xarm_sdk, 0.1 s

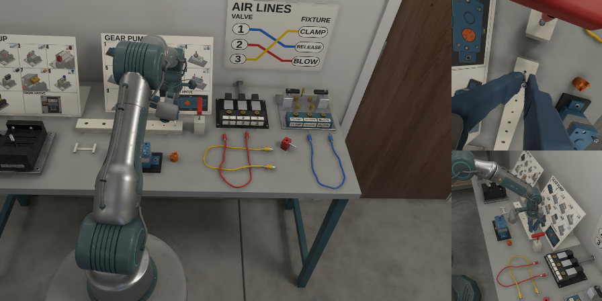R 677 110 931, 0 0 -100, -95 -30 0, 8. Camera -329 -312 1928, 66 14 -73, 27 -96 6
arm.set_servo_cartesian([677.3, 109.9, 931.5, 179.9, 0.0, -72.6])
arm.set_gripper_position(77)

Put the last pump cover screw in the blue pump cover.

arm.set_servo_cartesian([671.9, 111.2, 962.5, 179.8, 0.0, -72.6])
arm.set_gripper_position(0)
